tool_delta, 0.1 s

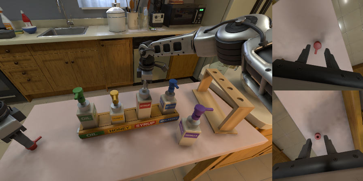R 48 380 467, 0 100 0, -1 0 -100, 38. L -373 368 182, 0 100 0, -89 0 46, 44. Base. Camera 424, 0 64 77, 100 0 0

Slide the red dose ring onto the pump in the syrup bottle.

R499500506 L500500500 B500500500
